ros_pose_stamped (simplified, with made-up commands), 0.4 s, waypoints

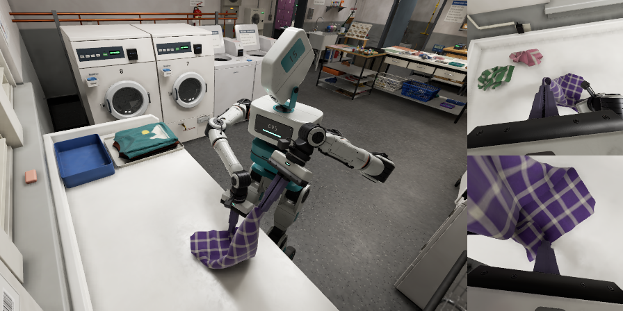R 524 83 873, 13 0 -99, 2 -100 0, 0. L 592 247 1180, 55 -15 -82, -24 -97 1, 3. Base. Camera 1080 484 1731, -66 -50 -57, -63 77 6
right_pose: {position: {x: 0.5245, y: 0.0829, z: 0.8730}, orientation: {x: 0.998, y: 0.009, z: 0.067, w: 0.001}}
right_gripper: {position: 0.0000}
left_pose: {position: {x: 0.5924, y: 0.2469, z: 1.1802}, orientation: {x: 0.947, y: -0.116, z: 0.297, w: 0.041}}
left_gripper: {position: 0.0026}
base: {forward: 0.0000, left: 0.0000, turn_left: 0.000}

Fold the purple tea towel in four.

right_pose: {position: {x: 0.5169, y: 0.0762, z: 0.8958}, orientation: {x: 0.998, y: 0.018, z: 0.064, w: -0.002}}
right_gripper: {position: 0.0028}
left_pose: {position: {x: 0.5920, y: 0.2471, z: 1.1810}, orientation: {x: 0.947, y: -0.116, z: 0.298, w: 0.041}}
left_gripper: {position: 0.0039}
